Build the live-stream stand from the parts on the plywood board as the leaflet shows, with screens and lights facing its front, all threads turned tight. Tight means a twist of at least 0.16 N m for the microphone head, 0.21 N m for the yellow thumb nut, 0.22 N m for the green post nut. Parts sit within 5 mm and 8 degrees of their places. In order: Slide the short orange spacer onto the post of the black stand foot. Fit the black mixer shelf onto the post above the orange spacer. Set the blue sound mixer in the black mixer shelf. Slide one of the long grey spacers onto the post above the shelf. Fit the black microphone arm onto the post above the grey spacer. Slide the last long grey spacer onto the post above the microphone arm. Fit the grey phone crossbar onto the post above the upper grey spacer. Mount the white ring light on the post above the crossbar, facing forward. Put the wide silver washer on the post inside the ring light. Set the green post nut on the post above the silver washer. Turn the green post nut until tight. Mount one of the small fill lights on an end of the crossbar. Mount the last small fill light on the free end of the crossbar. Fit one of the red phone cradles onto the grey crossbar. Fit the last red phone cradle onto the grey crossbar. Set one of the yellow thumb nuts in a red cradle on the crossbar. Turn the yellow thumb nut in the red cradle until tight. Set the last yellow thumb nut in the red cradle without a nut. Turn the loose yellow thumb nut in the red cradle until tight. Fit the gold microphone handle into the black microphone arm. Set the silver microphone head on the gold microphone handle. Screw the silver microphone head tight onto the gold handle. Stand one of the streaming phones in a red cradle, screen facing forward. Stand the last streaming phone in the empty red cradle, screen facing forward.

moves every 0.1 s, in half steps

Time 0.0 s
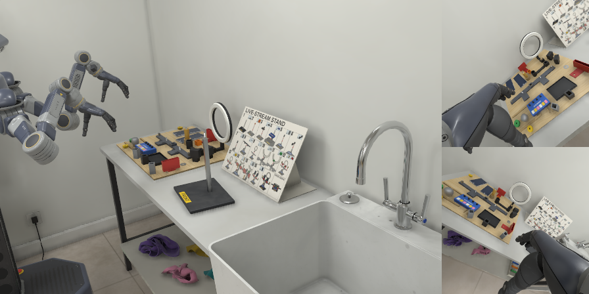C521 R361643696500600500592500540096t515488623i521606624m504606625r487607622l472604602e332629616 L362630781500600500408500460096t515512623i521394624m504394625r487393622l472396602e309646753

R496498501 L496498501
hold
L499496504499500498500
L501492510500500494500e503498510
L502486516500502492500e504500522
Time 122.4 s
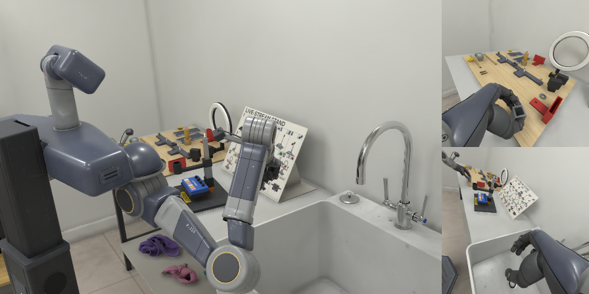C521 R509634517483598506533500594035t515522625i523571625m507572625r490541566l478539559e492641441 L405690718570571506509500400021t515472624i524436625m507436625r491460557l479460552e330651621

L516448483r499499499l500499499
L526446472500498500500e483468505
L535442463500496500500
L545438454500494500500r500498499l500499500
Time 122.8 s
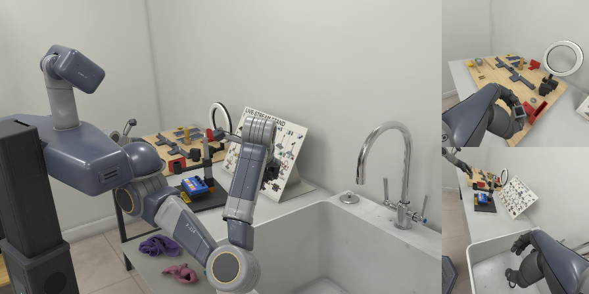C521 R509634517483598506533500594035t515522625i523571625m507572625r490541566l478539559e492641441 L412678711570571508512500401021t515472624i524436625m507436625r490459557l478459551e326644622

L554438446500492500500
L557438443499492498500
L559440442499492498500e514488515
L559442442500492500500e523480523
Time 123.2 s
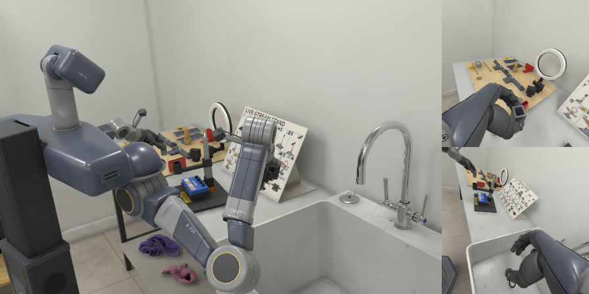C521 R509634517483598506533500594035t515522625i523571625m507572625r490541566l478539559e492641441 L425665699569571513518500402021t515472624i524436625m507436625r490457556l478458551e327641624

L559442442500490500500e530480525
L559442442498490499500e539480529
L559442442498492499500e546476531
L559442442500492500500e550470532
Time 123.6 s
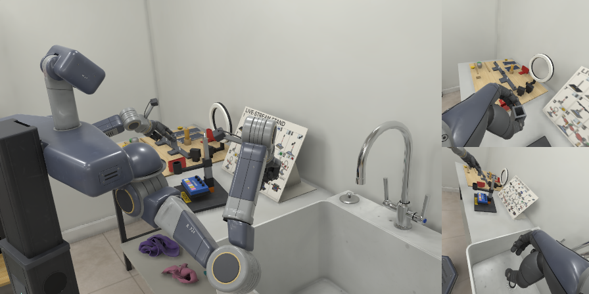C521 R509634517483598506533500594035t515522625i523571625m507572625r490541566l478539559e492641441 L438652687568571517525499403021t515472624i524436625m507436625r490457556l478458551e335637630

L559440442500492500500e557464532
L559442442500492500500e567460531
L559442442500492500500e572462528
L557442443500492500500e573458523
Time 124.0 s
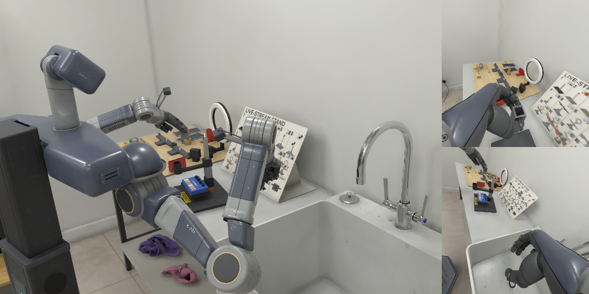C521 R509634517483598506533500594035t515522625i523571625m507572625r490541566l478539559e492641441 L451640675567571522532499405021t515472624i524436625m507436625r490457556l478458551e348629636

L555444443500494500500e578458518
L550450449500496500500e570460512
L539460460
L527470472500498500500
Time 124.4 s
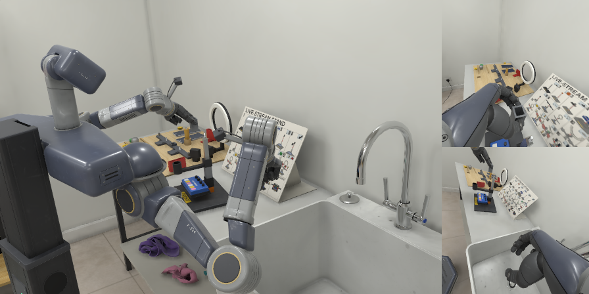C521 R509634517483598506533500594035t515522625i523571625m507572625r490541566l478539559e492641441 L461630665566571524535500406021t515472624i524436625m507436625r490457556l478458551e363620639

L514482484
L504492493
hold
hold
hold
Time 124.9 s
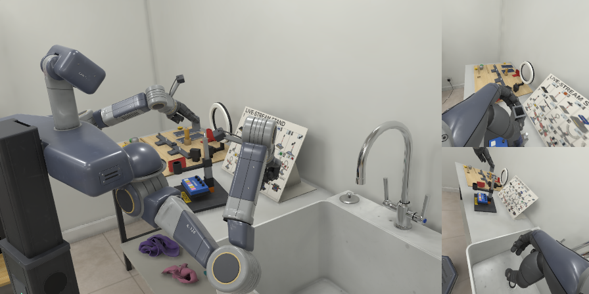C521 R509634517483598506533500594035t515522625i523571625m507572625r490541566l478539559e492641441 L463628663566571525535500406021t515472624i524436625m507436625r490457556l478458551e366619639

hold
hold
L496500501
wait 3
L505500495
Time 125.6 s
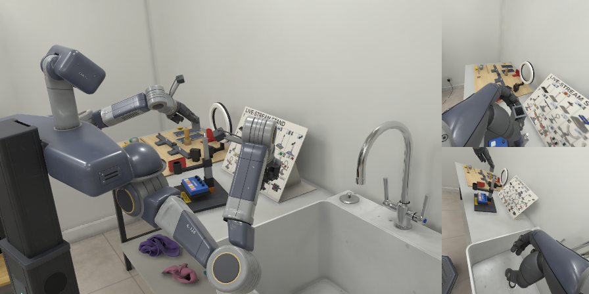C521 R509634517483598506533500594035t515522625i523571625m507572625r490541566l478539559e492641441 L463628663566571524535500406021t515472624i524436625m507436625r490457556l478458551e366619639

L511500489
L517500485
L519500485498498501500
L519500485
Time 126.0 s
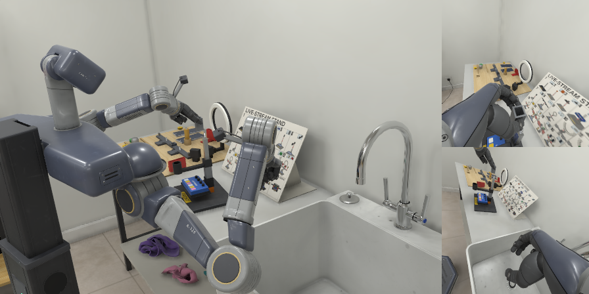C521 R509634517483598506533500594035t515522625i523571625m507572625r490541566l478539559e492641441 L466629661566571524536499407021t515472624i524436625m507436625r490457556l478458551e371619639

L517502487e523490500
L513504488501500502500
L510506491
L505506495
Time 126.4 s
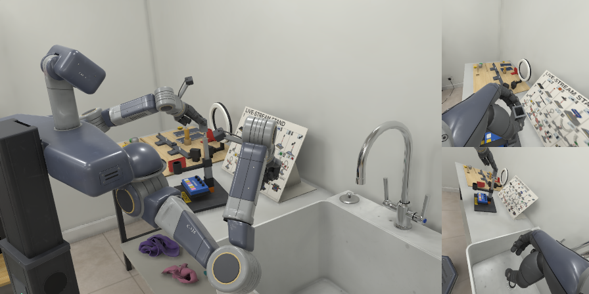C521 R509634517483598506533500594035t515522625i523571625m507572625r490541566l478539559e492641441 L470630658565572525536500407021t515472624i524436625m507436625r490457556l478458551e375617639

L499504498
L496506499t502486497i499507498m499508497
L496510499
L496512499
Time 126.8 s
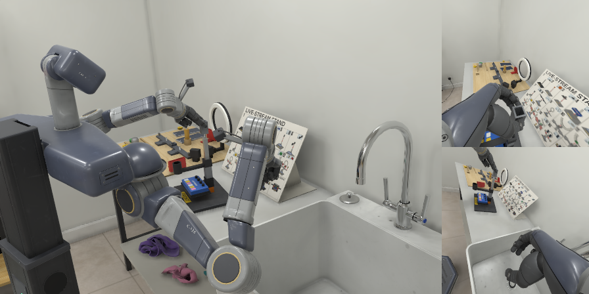C521 R509634517483598506533500594035t515522625i523571625m507572625r490541566l478539559e492641441 L470632658565572525536499407021t515473624i524436625m506436625r490457556l478458551e375618639

L498512499
L498510501
L498510501
L498510499
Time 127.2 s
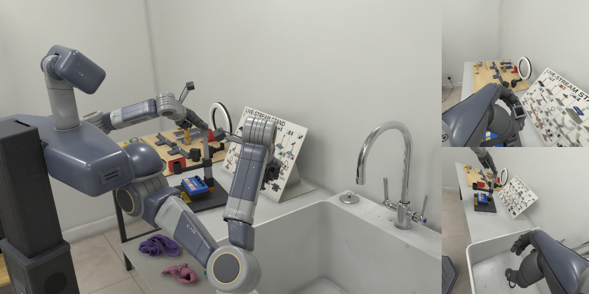C521 R509634517483598506533500594035t515522625i523571625m507572625r490541566l478539559e492641441 L470635658565572525536499407021t515473624i524436625m506436625r490457556l478458551e374620639

L498510499
L498510499
L496510501
L496510501
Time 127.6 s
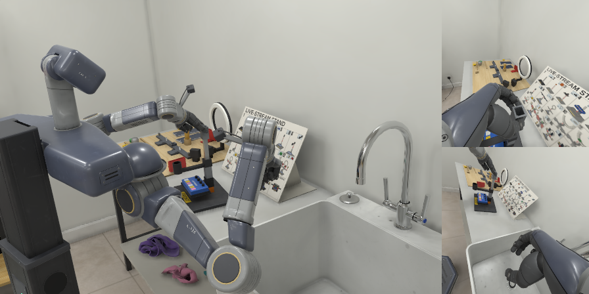C521 R509634517483598506533500594035t515522625i523571625m507572625r490541566l478539559e492641441 L470637658565572525536499407021t515473624i524436625m506436625r490457556l478458551e374622639

L498510499
L498510499
L498512499e498500501
L498514499
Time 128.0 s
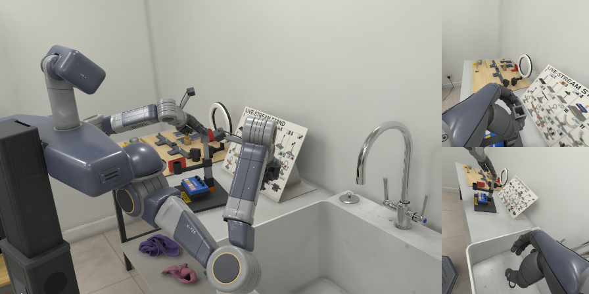C521 R509634517483598506533500594035t515522625i523571625m507572625r490541566l478539559e492641441 L470640658565572525536499407021t515473624i524436625m506437625r490457556l478458551e374623639

L498516499
L498524499
L498532501
L498540501
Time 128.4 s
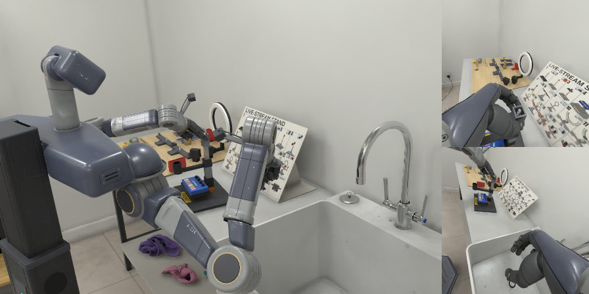C521 R509634517483598506533500594035t515522625i523571625m507572625r490541566l478539559e492641441 L470645658565572524536499407021t515473624i524436625m506437625r490457556l478458551e373626638

L496546499e495522497
L498548499e495520497
L498542501e497520497
L496530501e497518497
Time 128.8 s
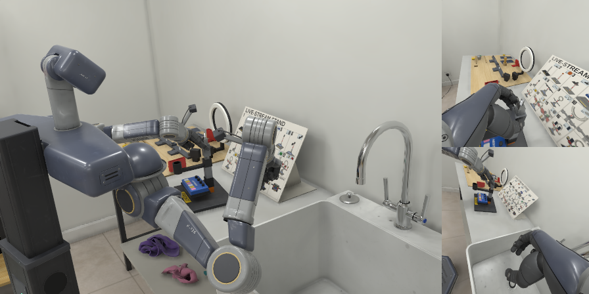C521 R509634517483598506533500594035t515522625i523571625m507572625r490541566l478539559e492641441 L470655658565572524536499407021t515473624i524436625m506437625r490457556l478458551e372631638

L496520499e499510498
L498510499
hold
Lt500485496i499506498m500506497
hold
Lt500489497i499505499m500505498
Lt500496499i500502500m500502500
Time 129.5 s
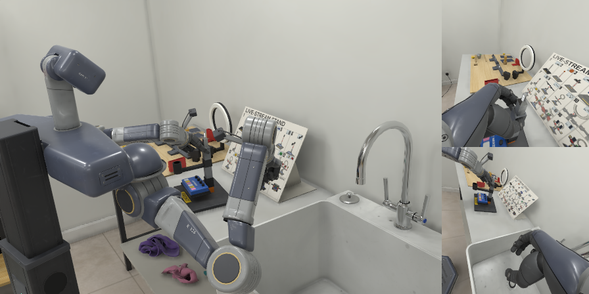C521 R509634517483598506533500594035t515522625i523571625m507572625r490541566l478539559e492641441 L470658658565572525536500407021t515473624i524436625m506436625r490457556l478458551e372632638

Lt500501500i500499500m500499500
Lt500502500i500498500m500498500
Lt500503500i500497500m500497500
Lt500504500i500496500m500496500
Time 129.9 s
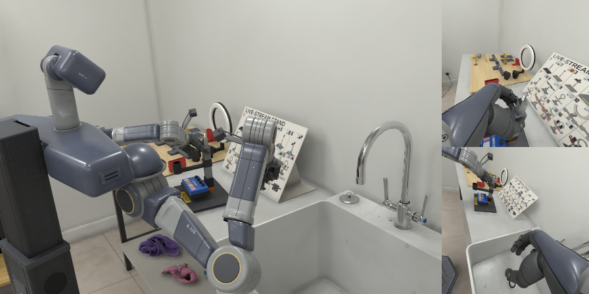C521 R509634517483598506533500594035t515522625i523571625m507572625r490541566l478539559e492641441 L470658658565572525536499407026t515475624i525434625m506434625r490457556l478458551e372632638

Lt500505500i500494500m500494500r500500503l501502502
Lt500502500i499495500r500501504l501503503
Lr500502507l500501504
Lr500501504l500501503
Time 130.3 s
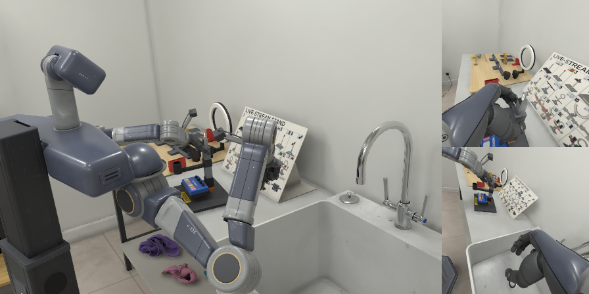C521 R509634517483598506533500594035t515522625i523571625m507572625r490541566l478539559e492641441 L470658658565572524536499407035t515479624i524428626m506428625r490459560l479461554e372632638

L496498499r500500504
L491492498r500500502l500500502
L484484496r500500502l500500502
L479478493r500500502
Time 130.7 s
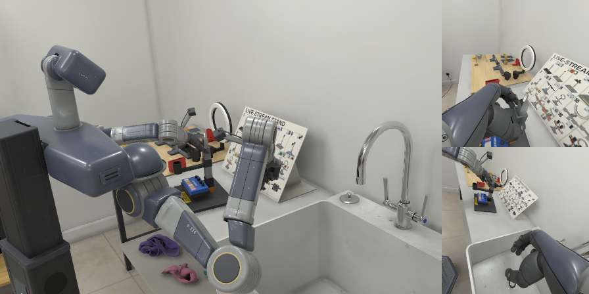C521 R509634517483598506533500594035t515522625i523571625m507572625r490541566l478539559e492641441 L469657658565572525536499407035t515478624i524428626m506428625r490459564l478461557e370632638

L475474490r500500502l500500502
L470468490r500501501
L468466488r500501501l501500502e480480503
L472470489
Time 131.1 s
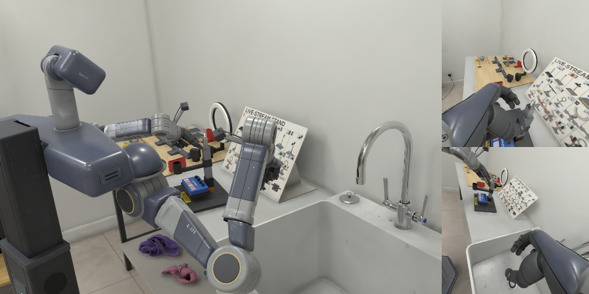C521 R509634517483598506533500594035t515522625i523571625m507572625r490541566l478539559e492641441 L463650655565572525536500407035t515478624i524428626m506428625r490460566l478461559e366629638

L479478491
hold
L496496499
hold
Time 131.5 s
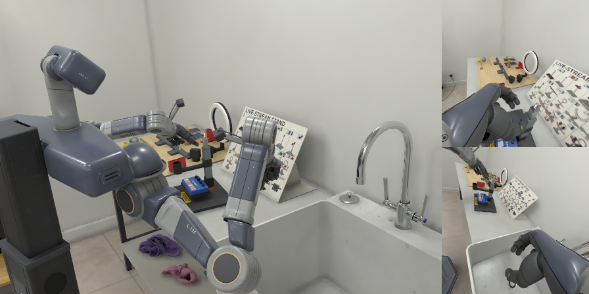C521 R509634517483598506533500594035t515522625i523571625m507572625r490541566l478539559e492641441 L460647654565572525536499407035t515478624i524428626m506428625r490460566l479461560e364628639

hold
hold
L498500499 B501504499
B503512496
B506520493
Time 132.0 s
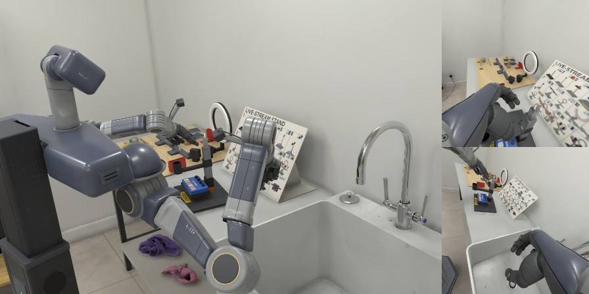C521 R508634518483598506534500594035t515522625i523571625m507572625r490541566l478539559e491641442 L461647655565572524535500406035t515478624i524428626m506428625r490460566l479461560e364628641

B508528491
B510535489
B512542487
B513548485
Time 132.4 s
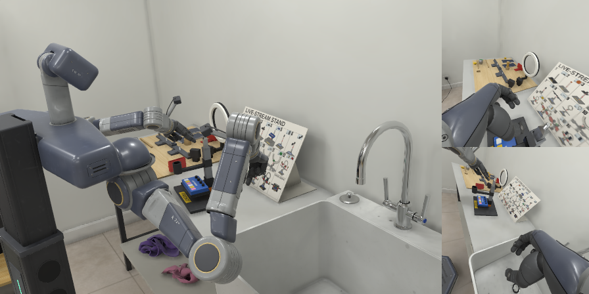C521 R500634528483598506537500593035t515522625i523571625m507572625r490541566l478539559e481641453 L457648667566572522532499405035t515478624i524428626m506428625r490460566l479461560e360628655

B515553483
B517557481
B518561480
B518564479
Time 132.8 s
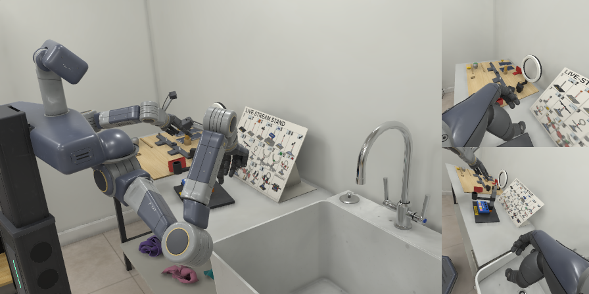C521 R488634545484598507542500591035t515522625i523571625m507572625r490541566l478539559e464641470 L453648686567572518527499404035t515478624i524428626m506428625r490460566l479461560e356628679

B519566478
B519566478
B519566479
B519565480
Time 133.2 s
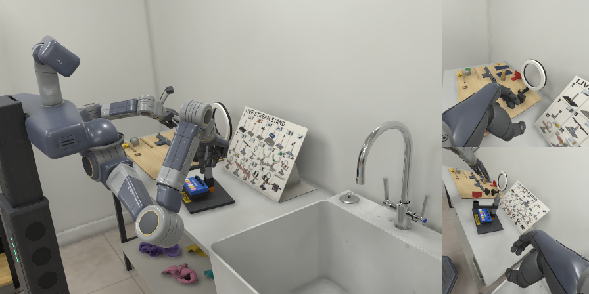C521 R475634565484598508548500588035t515522625i523571625m507572625r490541566l478539559e446641492 L450648708568572514520499402035t515478624i524428626m506428625r490460566l479461560e352628708

B518563480
B517559480
B516554482
B515549484
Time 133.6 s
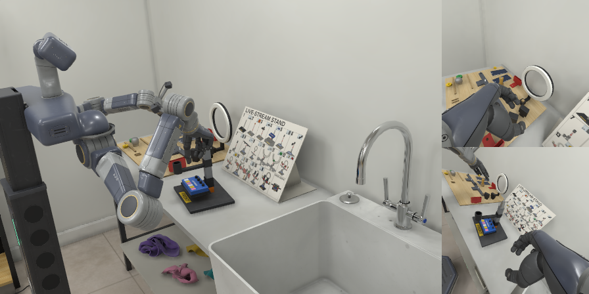C521 R465634584485598509553500585035t515522625i523571625m507572625r490541566l478539559e432641513 L448648728569572509514499401035t515478624i524428626m506428625r490460566l479461560e351628734

B512544486
B510538488
B508530490
B507522493
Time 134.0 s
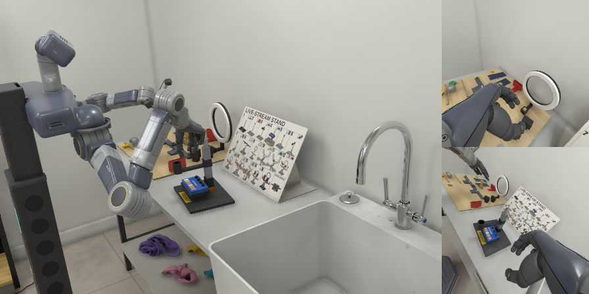C521 R459634597485598510556500583035t515522625i523571625m507572625r490541566l478539559e423641527 L447648742569572507510499401035t515478624i524428626m506428625r490460566l479461560e351628750

B504515495
hold
hold
hold
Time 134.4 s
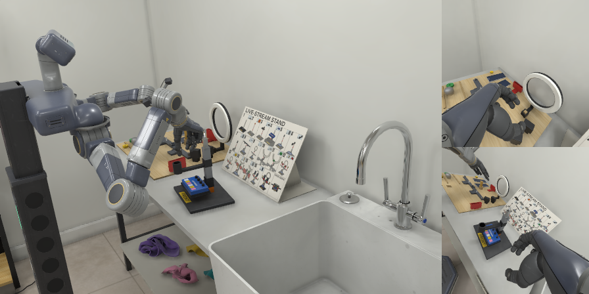C521 R458634599485598510557500582035t515522625i523571625m507572625r490541566l478539559e421641530 L447648744569572506510499400035t515478624i524428626m506428625r490460566l479461560e351628754

hold
hold
hold
hold
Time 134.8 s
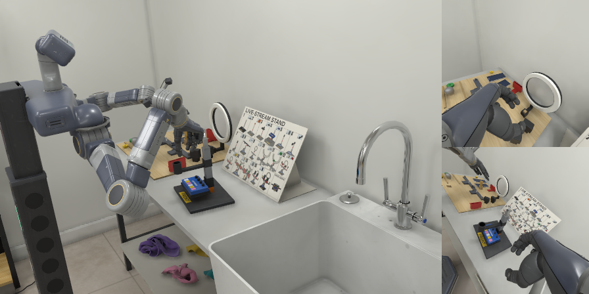C521 R458634599485598510557500582035t515522625i523571625m507572625r490541566l478539559e421641530 L448648744569572506510499400035t515478624i524428626m506428625r490460566l479461560e351628754

hold
hold
L491508513501504502500t500504500i500496500m500495500
L485518529500510506500
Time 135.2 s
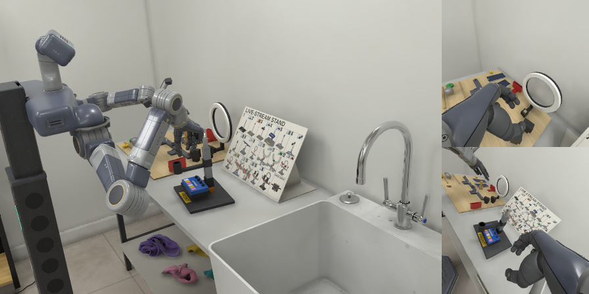C521 R458634599485598510557500582035t515522625i523571625m507572625r490541566l478539559e421641530 L447648745569572506508500400037t515479624i524427626m506427625r490460566l479461560e349628754

L479526543499516511500m500496500
L473532553499522513500e434506508
L471534554500526516500e431500507
L473534553503528518500e441496504
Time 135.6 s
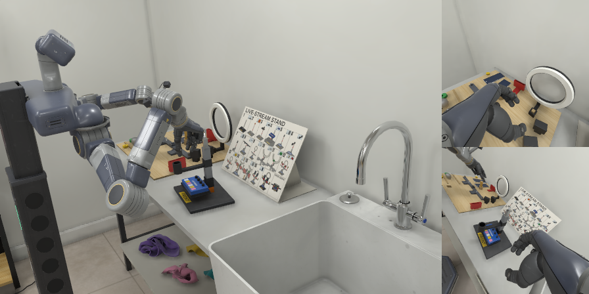C521 R458634599485598510557500582035t515522625i523571625m507572625r490541566l478539559e421641530 L442656755561579495493499400043t515482624i524424626m506423625r490460566l479461560e336630756

L476532550503528518500e449496502
L478530548503530520500e459492501
L479528545505530519500e469490500
L479528545507530519500e477490500
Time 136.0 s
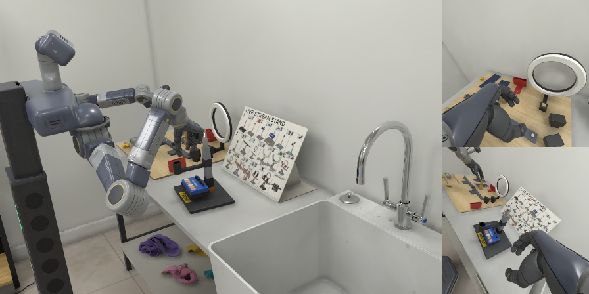C521 R458634599485598510557500582035t515522625i523571625m507572625r490541566l478539559e421641530 L437663765547587485471499404043t515482624i524424626m506423625r490460566l479461560e327628756

L481528543507530519500e484490500
L480526541509528516500e492492500
L482526540511528516500e492492500
L482526540511530516500
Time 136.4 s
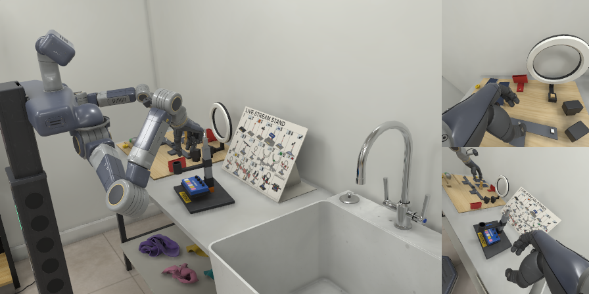C521 R458634599485598510557500582035t515522625i523571625m507572625r490541566l478539559e421641530 L432670775531594482450500413043t515482624i524424626m506423625r490460566l479461560e324626756

L483526542511530516500
L483528542513530515500
L482530540514530515500
L480532541514530515500
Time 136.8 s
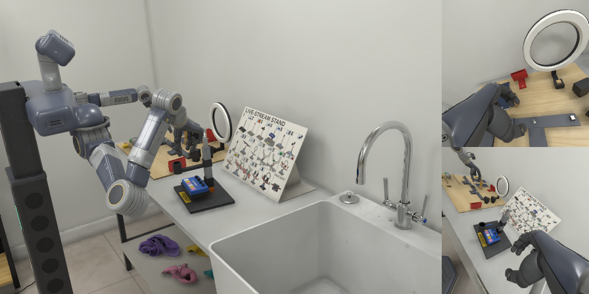C521 R458634599485598510557500582035t515522625i523571625m507572625r490541566l478539559e421641530 L428676784515598485432500427043t515482624i524424626m506423625r490460566l479461560e325627756

L479534543516530512500
L480536547516528512500e510510499
L478536548515526510500e510510499
L477534546515524508500
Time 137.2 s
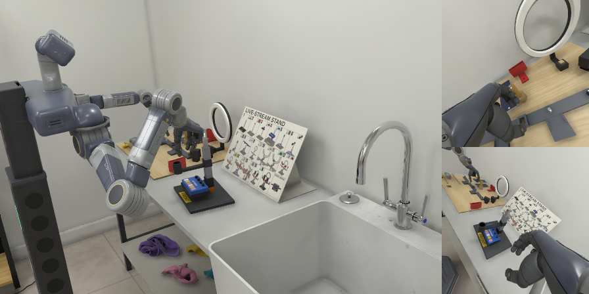C521 R458634599485598510557500582035t515522625i523571625m507572625r490541566l478539559e421641530 L424685795504600494418500443043t515482624i524424626m506423625r490460566l479461560e326629756

L480530539510518506500
L487520528507510504500
L493510512504506501500
L497502503502502499500
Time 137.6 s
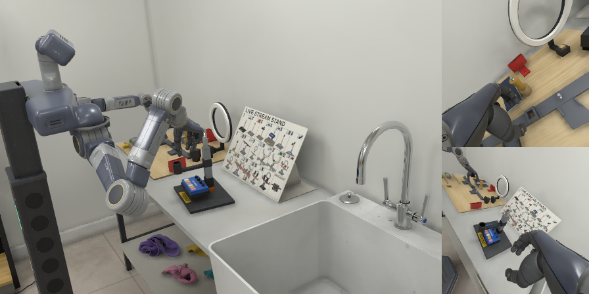C521 R458634599485598510557500582035t515522625i523571625m507572625r490541566l478539559e421641530 L421690802500600500412500452043t515482624i524424626m506423625r490460566l479461560e327633755

hold
hold
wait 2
L499496498
hold
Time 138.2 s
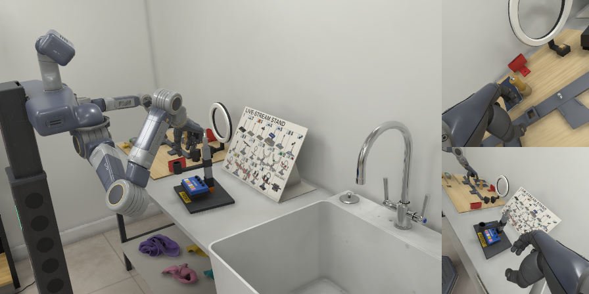C521 R458634599485598510557500582035t515522625i523571625m507572625r490541566l478539559e421641530 L421690802500600500413500452043t515482624i524424626m506423625r490460566l479461560e327633755

hold
hold
L502506491
L504512484
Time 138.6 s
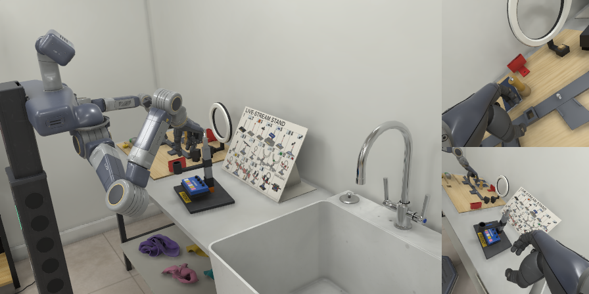C521 R458634599485598510557500582035t515522625i523571625m507572625r490541566l478539559e421641530 L421691801500600500413500451043t515482624i524424626m506423625r490460566l479461560e327633755

L503516482
L502518485
L503520487
L503520489
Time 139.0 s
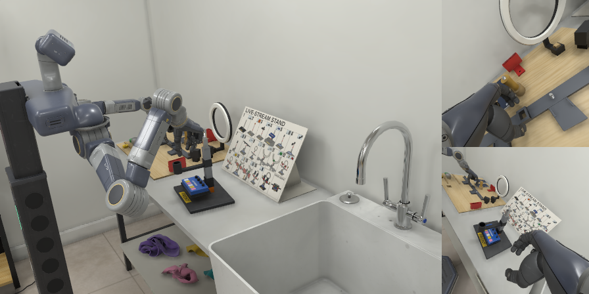C521 R458634599485598510557500582035t515522625i523571625m507572625r490541566l478539559e421641530 L422695798500600500413500451043t515482624i524424626m506423625r490460566l479461560e327635755

L500520494e506504500
L499520496
L498518499
L498518499
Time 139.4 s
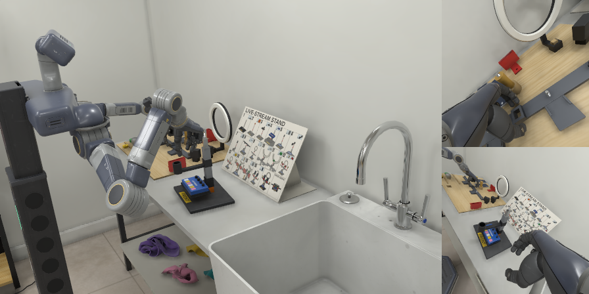C521 R458634599485598510557500582035t515522625i523571625m507572625r490541566l478539559e421641530 L422699797500600500413500452043t515482624i524424626m506423625r490460566l479461560e328637755

hold
hold
Lt500495500i500505500m500504500
Lt500494500m500505500
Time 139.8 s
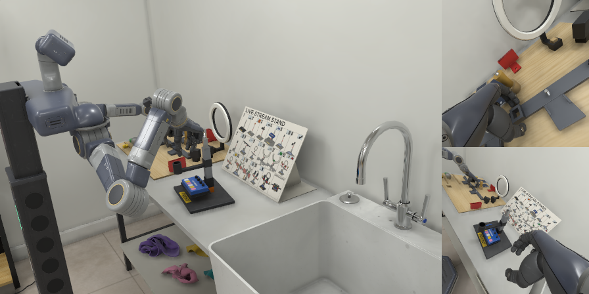C521 R458634599485598510557500582035t515522625i523571625m507572625r490541566l478539559e421641530 L422700797500600500413500452039t515480624i524426626m506425625r490460566l479461560e328637754

Li500505500m500505500
Lt500495500i500506500m500505500
Lt500496500i500506500m500505500
Lt500496500i500506500m500505500
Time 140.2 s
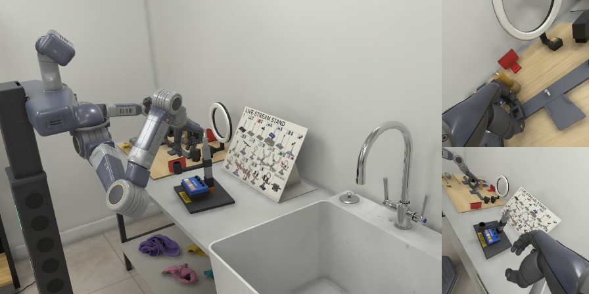C521 R458634599485598510557500582035t515522625i523571625m507572625r490541566l478539559e421641530 L422700797500600500413500452028t515475625i524432626m506431626r490460566l479461560e328637754

Lt499500500i500501500m500505500
L498500499t500496499i500503499m500502499
Lt501488497i499507498m500504498r500500498l500500498
Lt502480494i499510497m500507496r500500497
Lt502479494i498511497m499509497l501500497
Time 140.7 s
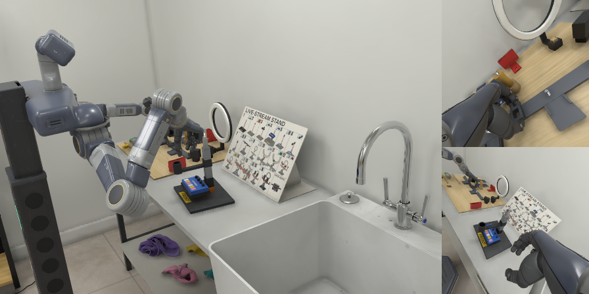C521 R458634599485598510557500582035t515522625i523571625m507572625r490541566l478539559e421641530 L422700797500600500413500451025t516473624i524434625m507433625r490460564l479461558e328637754

Lr500500497l501500497
Lr500500497
Li499511497m500509497r500500497l500500498
Lr500500497l500500498
L498496501
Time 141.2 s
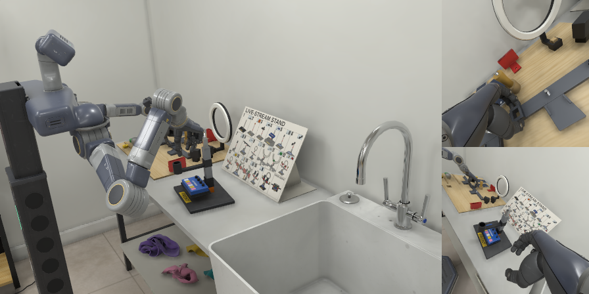C521 R458634599485598510557500582035t515522625i523571625m507572625r490541566l478539559e421641530 L422700797500600500413500452025t515473624i524434625m506433625r491460560l479461555e328637754

L500486500r500500497l500499498
L499472498
L499458496
L500446494r499499499l500499499
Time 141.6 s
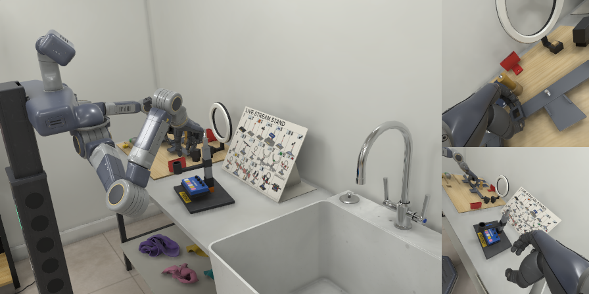C521 R458634599485598510557500582035t515522625i523571625m507572625r490541566l478539559e421641530 L422696797500600500413500451025t515473624i524434625m506433625r491460558l479460553e327635755

L505444486500502500500e498466507
L505446480
L507450473r500499499l500499499
L511456466500502500500
